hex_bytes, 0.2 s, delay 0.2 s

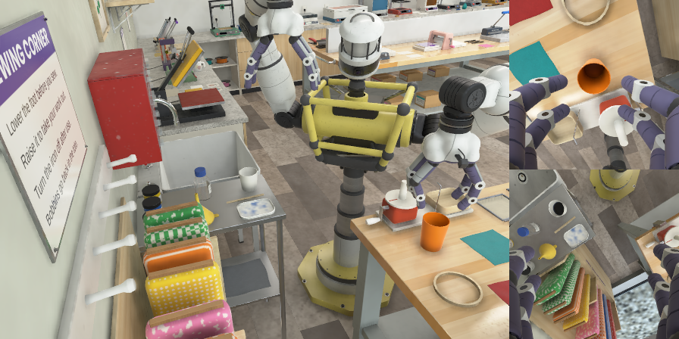R 72 372 1272, 0 100 0, 96 0 -29, 202, tips 29 -117 235, 29 116 235, -29 116 235, -29 -116 235. L 537 686 968, 0 100 1, -99 0 14, 92, tips 29 59 235, 29 -59 235, -29 -59 235, -29 59 235. Camera 1768, -3 49 87, 100 6 0

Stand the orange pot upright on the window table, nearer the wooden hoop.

80080080080080080000080080080080080080080080080080080080089B7F98598048087E589E800800800800800800800800800800800800
